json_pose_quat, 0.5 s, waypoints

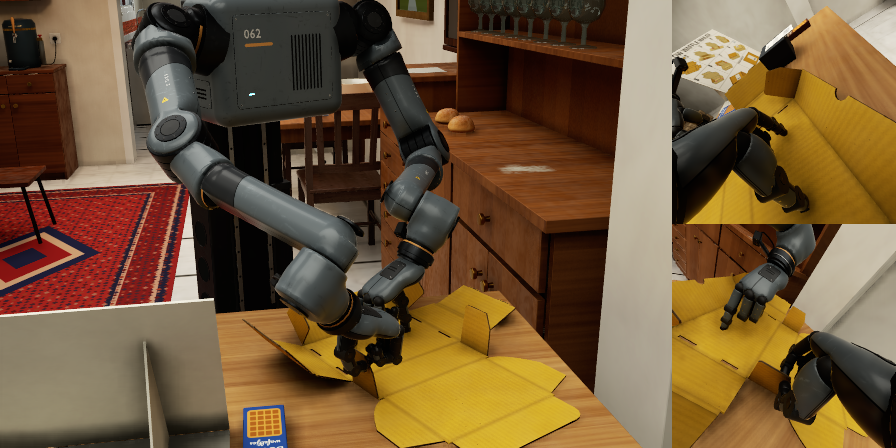R 602 -146 46, -14 10 -99, 0 100 10, 0, tips 18 35 107, 24 51 108, 6 44 72, -13 40 64. L 466 -25 17, 1 -2 -100, 0 100 -2, 61, tips 17 8 122, 28 -97 126, 6 -44 75, -13 -40 67. Base. Camera 1414 -721 589, -80 52 -30, 55 84 -3
{"right": {"position": [0.602, -0.146, 0.046], "rotation": [0.068, 0.001, -0.996, -0.050], "gripper": 0.000, "thumb": [0.018, 0.035, 0.107], "index": [0.024, 0.051, 0.108], "middle": [0.006, 0.044, 0.072], "ring": [-0.013, 0.040, 0.064]}, "left": {"position": [0.466, -0.025, 0.017], "rotation": [0.005, 0.000, 1.000, -0.008], "gripper": 0.061, "thumb": [0.017, 0.008, 0.122], "index": [0.028, -0.097, 0.126], "middle": [0.006, -0.044, 0.075], "ring": [-0.013, -0.040, 0.067]}, "base": [0.000, 0.000, 0.000]}

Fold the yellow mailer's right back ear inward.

{"right": {"position": [0.566, -0.142, 0.063], "rotation": [-0.031, 0.008, -0.998, -0.051], "thumb": [0.019, 0.041, 0.104], "index": [0.024, 0.043, 0.104], "middle": [0.006, 0.044, 0.067], "ring": [-0.013, 0.040, 0.059]}, "left": {"position": [0.465, -0.021, 0.006], "rotation": [0.002, -0.001, 1.000, 0.001], "gripper": 0.048, "thumb": [0.016, 0.004, 0.123], "index": [0.027, -0.087, 0.128]}, "base": [0.000, 0.000, 0.001]}
